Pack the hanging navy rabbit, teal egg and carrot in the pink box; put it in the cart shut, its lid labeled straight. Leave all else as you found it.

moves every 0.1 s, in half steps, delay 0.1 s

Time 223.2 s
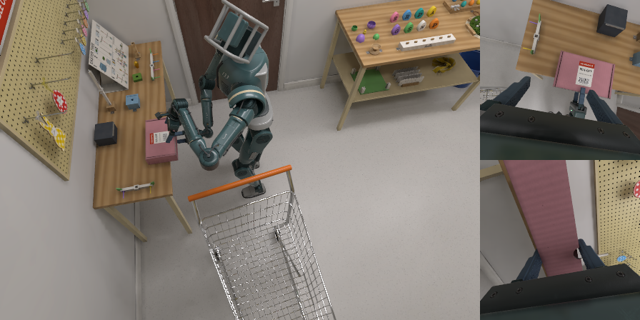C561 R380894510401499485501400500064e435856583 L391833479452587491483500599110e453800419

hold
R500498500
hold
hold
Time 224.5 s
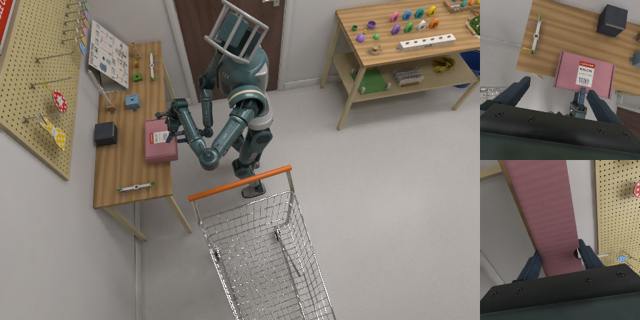C561 R380892510401500485500400500064e434856584 L391833479452587491483500599110e453800419

R489412572e456472592
R489408592e460468607
R491412597e470462609
R495422603499498502500e482456613
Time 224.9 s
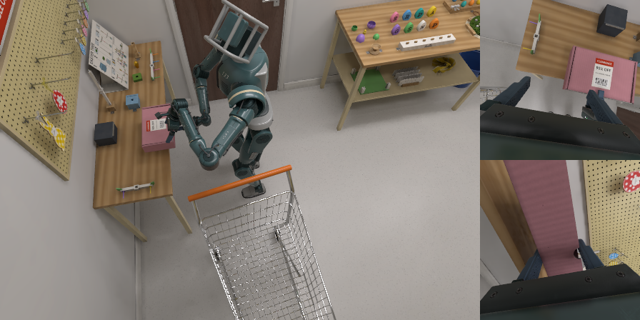C561 R378874523401501484499400500064e425850603 L391833479452587491483500599110e453800419

R499432609e493450618
R505440614500496500500e506444623
R508446618500494500500e520434625
R509450620499494502500e535424626
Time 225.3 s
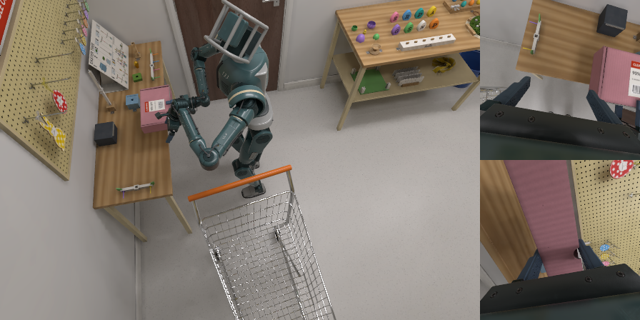C561 R378859546402502482498400500064e423839628 L391833479452587492483500599110e453800419

R510454623500494500500e550414622
R512454624500494500500e569404619
R513454622500494500500e586396607
R511454621502494501500
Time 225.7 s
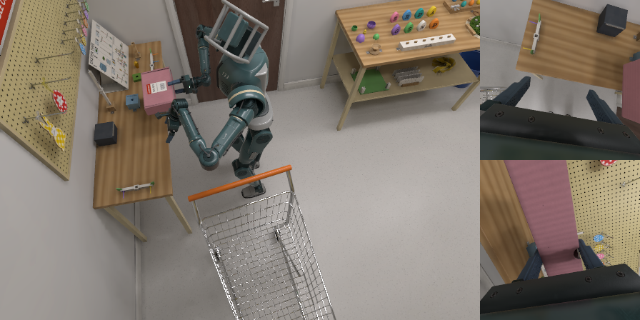C561 R381849573403502476498400500064e434820655 L391833479452587491483500599110e453800419

R510454623502494501500
R511454626500496500500
R511456626501496498500
R512456624503494499500
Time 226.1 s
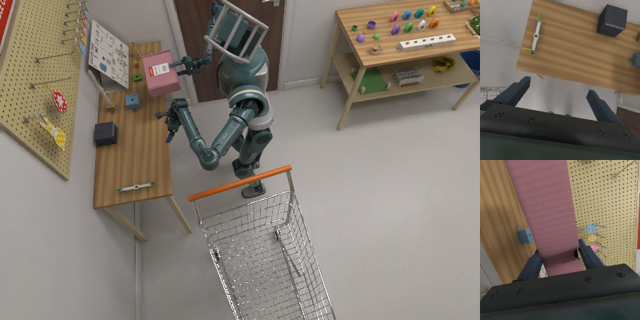C561 R383839599404503471497400500064e459795672 L391833479452587491483500599110e453800419

R513454627503496499500
R513454627500496500500
R511454626498496499500
R512456624498494499500
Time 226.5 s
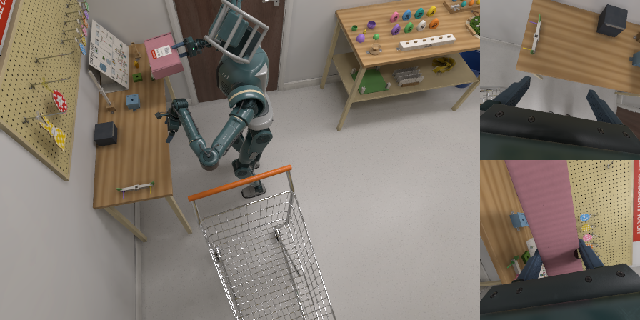C561 R386829625406504467496400498064e484774672 L391833479452587491483500599110e453800419

R512458615500494500500e531454479
R508472570
R503488523498500499500
hold
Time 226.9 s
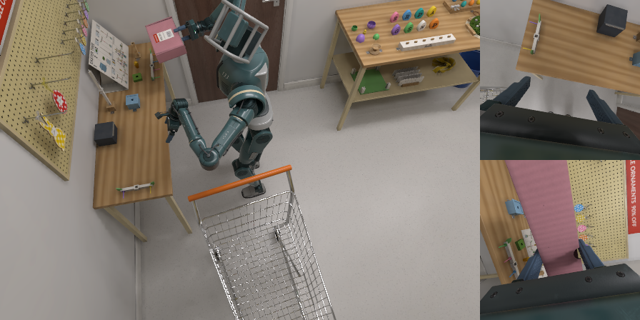C561 R389821648407505462495400497064e492764667 L391833479452587491483500599110e453800419

hold
R501500498499500502500
hold
B500501501
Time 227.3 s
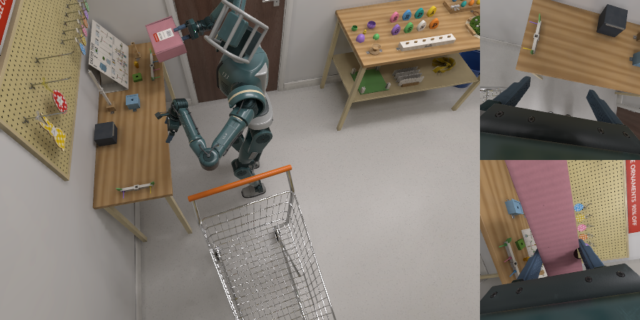C561 R389820648407506463495400498064e492764667 L391833479452587491483500599110e453800419

R501498498499500502500 B497503504
B492506507
R501498498 B486510511
B482513516
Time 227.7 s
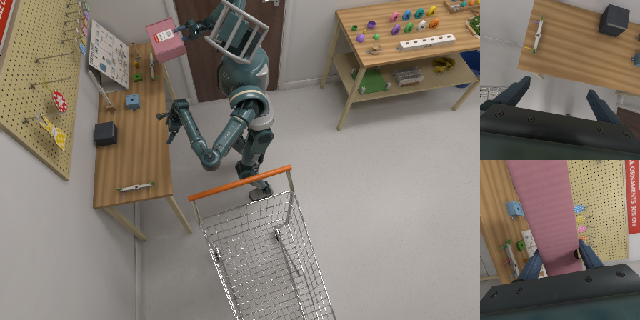C561 R389821646408505462495400498064e492764666 L393833477452587491482500598110e456800418

B478516520
B474519523
B470522526
B466524530
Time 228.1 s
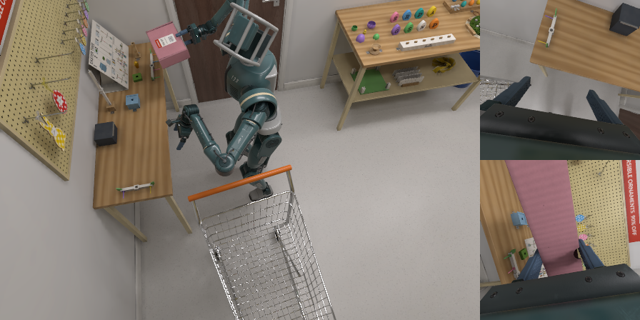C561 R393821634410505457495400498064e495764661 L407833466453587488476500597110e473800411

B463527533
B460529536
B457531538
B454532540
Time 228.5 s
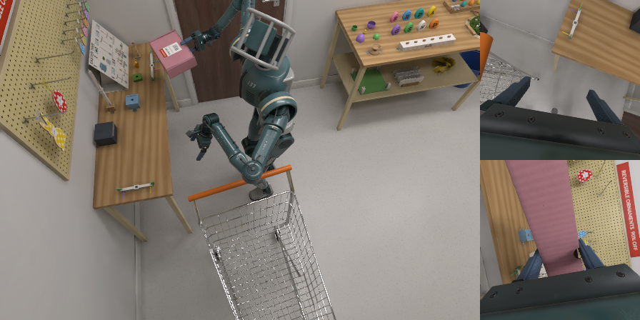C561 R403821615415505448495400498064e501764652 L433833449454587484467500594110e504800401

B452534542
B450535544
B449536545
B448536545
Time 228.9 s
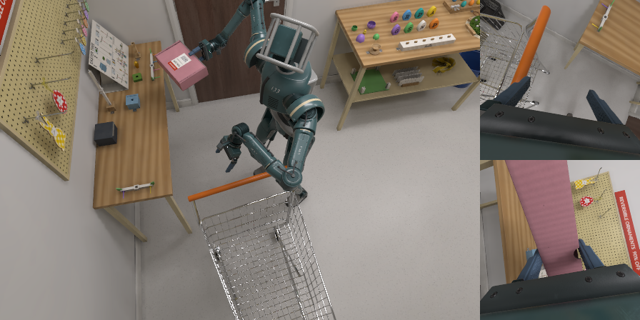C561 R418821593422505438496400497064e511764641 L468833432456587478455500589110e545800393

B447537546
B447537547
B447537546
B448536545
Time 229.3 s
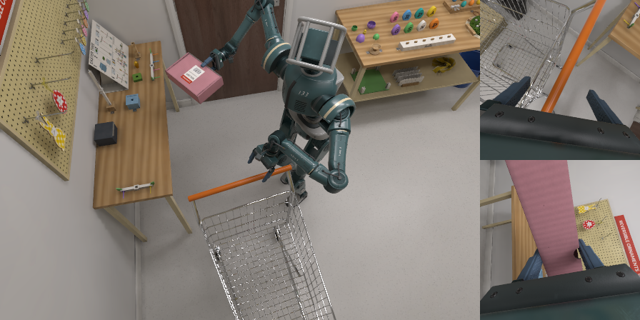C561 R437821570431505427496400496064e522764631 L510833418460587472443500582110e591800390

B449536545
B450535544
B452534542
B454532540
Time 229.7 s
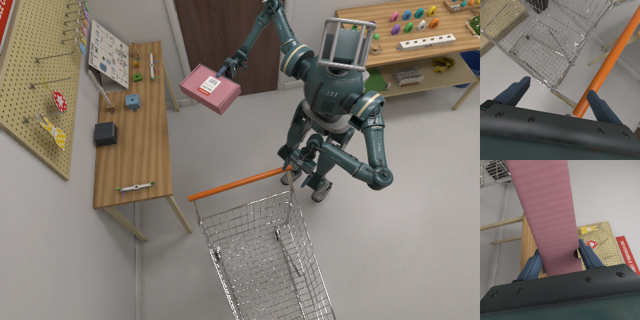C561 R459821551442505419497400496064e535764623 L552833410464587467433500574110e636800393

B457530538
B460528535
B464526532
B467524529
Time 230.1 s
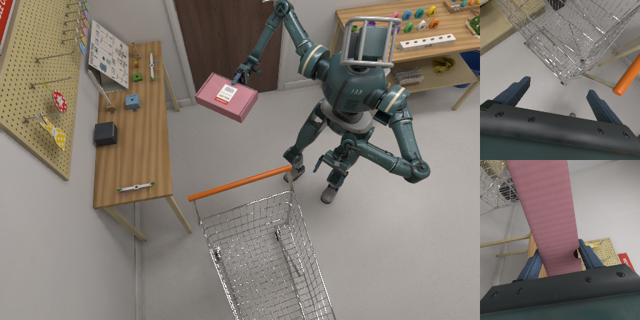C561 R479820537452505413497400496064e547764617 L588833408468587463424500566110e673800401

B471522526
B474519523
B478515520
B483512515
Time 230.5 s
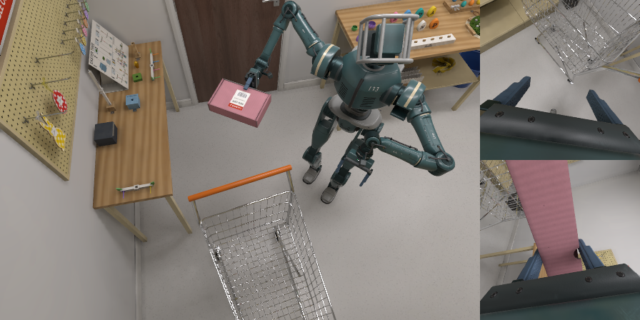C561 R495820529459505409498400495064e555764614 L613833408471587460419500559110e699800408

B488509511
B492506507
B496503504
B502502503
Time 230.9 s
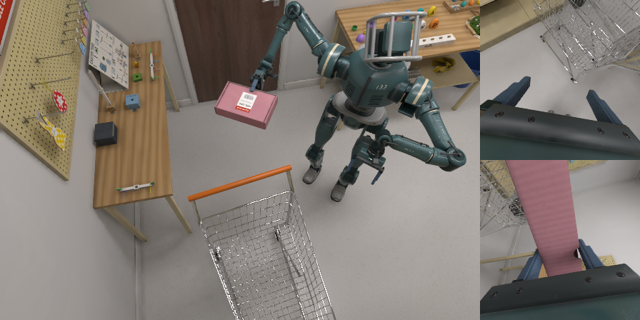C561 R501820525462505408498400495064e559764613 L624833410472587459417500556110e710800413

B510501506
B518502512
B525504519
B532506524
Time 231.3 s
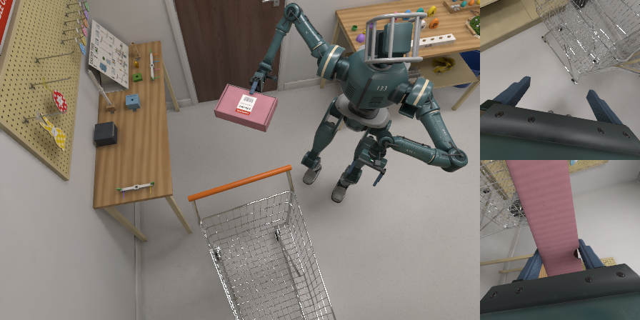C561 R500820519464505407498400495064e556764608 L625833406473587459416500554110e711800410

R501498498 B539507529
B546508533
B552509538
B556510542
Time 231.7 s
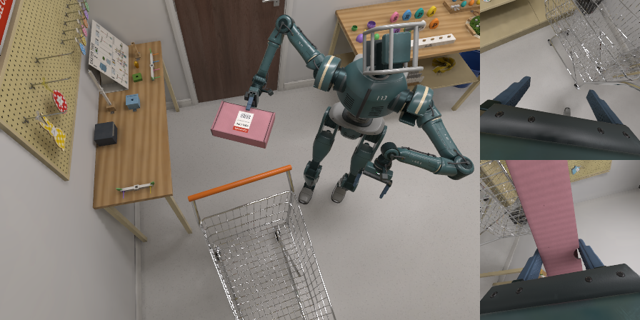C561 R495820491472505404498400495064e543764584 L629833389477587457412500547110e714800401

B560511545
B564511547
B567512549
B569513551
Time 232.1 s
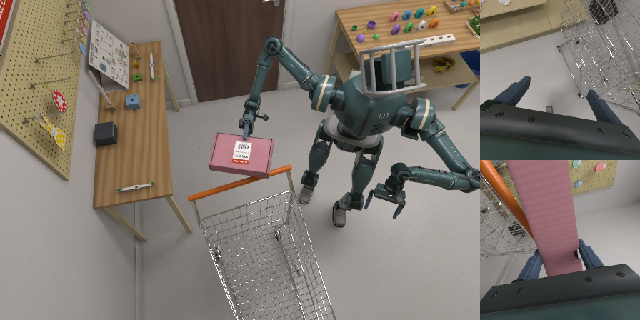C561 R492820446485505401499400495064e527764545 L638833362483587454406500535110e721800386

B570513552
B570513552
B570513551
B568513550
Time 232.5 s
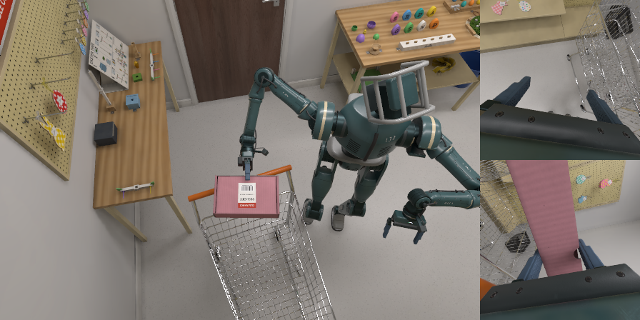C561 R495821393501505400500400495064e515764496 L653833333490587452402500520110e731800369

B565512548
B562511546
B558510543
B553509539
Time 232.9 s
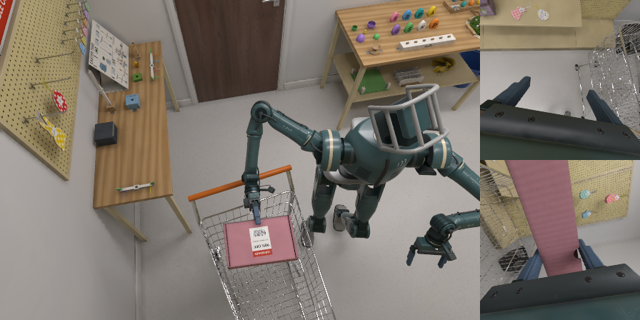C561 R506821344515505401501400495064e510764449 L671833308497587451400500506110e743800355

B548508535
B542507531
B535506526
B527504520
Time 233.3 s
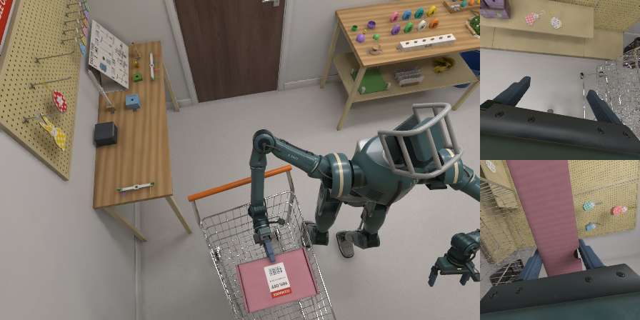C561 R519821309526505404501400495064e511764414 L687833292503587451400500495110e753800346

B520503515
B513502509
B505501504
hold
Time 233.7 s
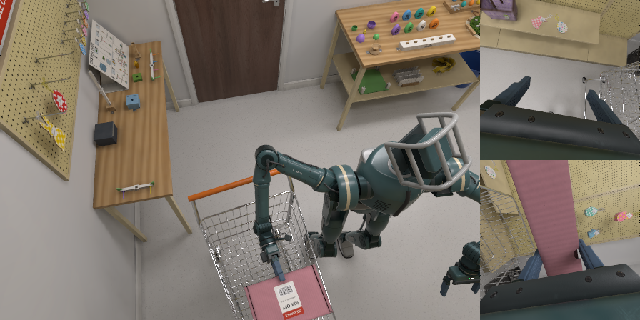C561 R526821295531505405501400495064e513764399 L694833285505587451401500490110e758800343

hold
hold
hold
hold
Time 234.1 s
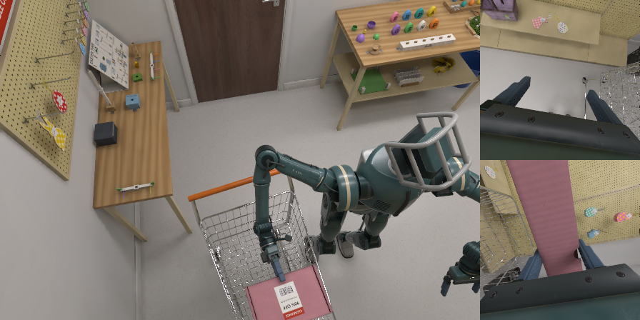C561 R526820295531505405501400495064e513764399 L694833285505587451401500490110e758800343

R500506500e500508500 L500508500e500508500
R500520500e500522500 L500522500e500522500
R500536500e500536500 L500536500e500536500
R500546500e498546499 L500546500e500544500
